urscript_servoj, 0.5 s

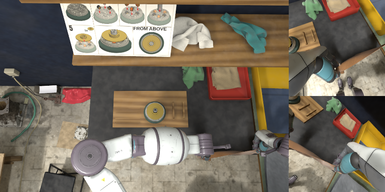R joints 127 51 -108 122 81 -79 58, 570 -167 169, -44 -20 -87, 86 17 -47, 0, tips 19 55 153, 33 64 155, 5 65 155. L joints 124 50 -113 128 88 -62 97, 490 67 124, -58 -38 -72, -74 -14 66, 0, tips 22 -49 151, 31 -67 154, 6 -64 153. Torso joints 452. Base. Camera 458 383 1209, 25 5 -97, 19 -98 0
servoj([2.2146, 0.8838, -1.8792, 2.1355, 1.4070, -1.3728, 1.0152]) # right
rq_move(255) # right
set_thumb([0.019, 0.055, 0.153]) # right
set_index([0.033, 0.064, 0.155]) # right
set_middle([0.005, 0.065, 0.155]) # right
servoj([2.1601, 0.8772, -1.9717, 2.2322, 1.5279, -1.0784, 1.6866]) # left
rq_move(255) # left
set_thumb([0.022, -0.049, 0.151]) # left
set_index([0.031, -0.067, 0.154]) # left
set_middle([0.006, -0.064, 0.153]) # left
set_torso([0.452])
set_base([0.000, 0.000, 0.0000])

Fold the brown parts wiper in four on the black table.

servoj([2.1725, 0.8280, -1.8801, 2.0172, 1.3402, -1.3027, 0.9819]) # right
set_thumb([0.023, 0.078, 0.144]) # right
set_index([0.029, 0.047, 0.148]) # right
set_middle([0.007, 0.057, 0.151]) # right
servoj([2.1687, 0.8607, -1.9922, 2.1906, 1.4112, -1.0529, 1.6974]) # left
set_thumb([0.024, -0.065, 0.146]) # left
set_index([0.030, -0.055, 0.149]) # left
set_middle([0.006, -0.061, 0.151]) # left
set_torso([0.451])
set_base([0.000, 0.000, -0.0001])
